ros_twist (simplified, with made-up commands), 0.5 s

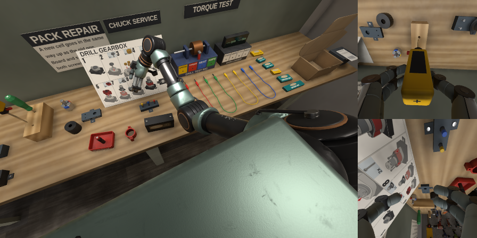R 658 -29 155, 20 59 -78, -97 22 -8, 56, tips 0 -37 135, 12 36 136, -12 36 136. L 694 477 280, 37 -3 -93, 9 100 0, 36, tips 0 27 145, 12 -26 146, -12 -26 146. Base. Camera 117 -27 650, 44 -22 -87, -45 -89 0

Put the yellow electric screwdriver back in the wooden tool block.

right_twist: {linear: {x: -0.001, y: -0.001, z: 0.001}, angular: {x: 0.00, y: 0.00, z: 0.00}}
right_gripper: {position: 0.056}
right_thumb: {thumb_x: 0.000, thumb_y: 0.000, thumb_z: 0.000}
right_index: {index_x: 0.000, index_y: 0.000, index_z: 0.000}
right_middle: {middle_x: 0.000, middle_y: 0.000, middle_z: 0.000}
left_twist: {linear: {x: -0.002, y: 0.001, z: -0.022}, angular: {x: 0.00, y: 0.00, z: 0.00}}
left_gripper: {position: 0.021}
left_thumb: {thumb_x: 0.000, thumb_y: 0.000, thumb_z: 0.000}
left_index: {index_x: 0.000, index_y: 0.000, index_z: 0.000}
left_middle: {middle_x: 0.000, middle_y: 0.000, middle_z: 0.000}
cmd_vel: {linear: {x: 0.000, y: 0.000}, angular: {z: 0.000}}
